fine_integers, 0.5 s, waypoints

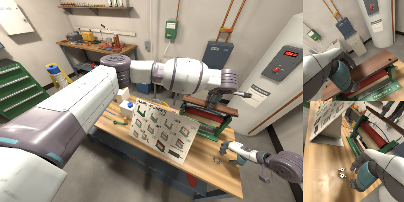R 420 -405 65, 0 0 -100, 86 51 0, 31, tips 21 32 153, 34 84 155, 9 84 154. L 644 -275 278, 0 1 -100, -96 27 0, 50, tips 21 -22 153, 34 -92 155, 9 -92 155. Base. Camera 142 13 728, 71 12 -69, 16 -99 0
42042,-40480,6533,-15584,-27255,-8,3124,2135,3210,15278,3353,8372,15461,883,8375,15430,64424,-27516,27752,-18912,24960,89,4986,2117,-2192,15312,3390,-9209,15462,945,-9227,15450,0,0,0

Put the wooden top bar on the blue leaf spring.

41978,-40475,6533,-15585,-27257,-10,3086,2149,3200,15277,3350,8335,15459,880,8337,15426,64532,-27403,27192,-19047,24907,-37,3508,2316,-5180,14622,3270,-7711,15179,876,-7814,15056,-15,-14,-3
